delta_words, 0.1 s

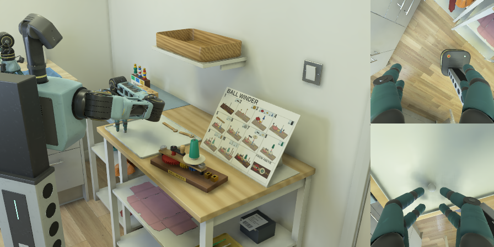R -315 783 1768, -1 100 1, 24 1 -97, 28, tips 19 -22 131, 19 22 131, -19 22 131, -19 -22 131. L -798 575 1745, 0 100 0, 94 0 -34, 112, tips 19 66 131, 19 -66 131, -19 -66 131, -19 66 131. Base. Camera 1620, 0 40 92, 100 0 0

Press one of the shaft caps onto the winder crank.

R down 6 close 5t500503499i500496499m500496499r500504499 L right 0 tipaway 0 B500500500
